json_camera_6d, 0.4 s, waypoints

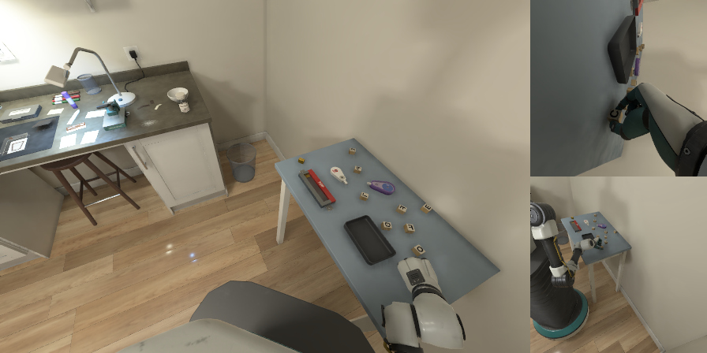R 453 295 613, 70 34 63, -20 -75 63, 9, tips 15 30 124, 15 64 125, 6 43 74, -10 40 66, -21 39 60. Base. Head 18 50. Camera 1519, 0 -64 -77
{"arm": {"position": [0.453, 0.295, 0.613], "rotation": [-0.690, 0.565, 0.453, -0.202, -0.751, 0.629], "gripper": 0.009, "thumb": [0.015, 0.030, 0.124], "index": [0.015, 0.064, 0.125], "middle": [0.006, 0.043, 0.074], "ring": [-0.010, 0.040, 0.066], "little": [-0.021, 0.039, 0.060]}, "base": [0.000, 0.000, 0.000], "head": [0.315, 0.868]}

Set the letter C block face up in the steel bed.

{"arm": {"position": [0.453, 0.295, 0.613], "rotation": [-0.689, 0.565, 0.453, -0.202, -0.751, 0.629], "gripper": 0.000, "thumb": [0.017, 0.049, 0.118], "index": [0.019, 0.044, 0.118], "middle": [0.006, 0.044, 0.071], "ring": [-0.010, 0.040, 0.063], "little": [-0.021, 0.039, 0.056]}, "base": [0.000, 0.000, 0.000], "head": [0.315, 0.868]}
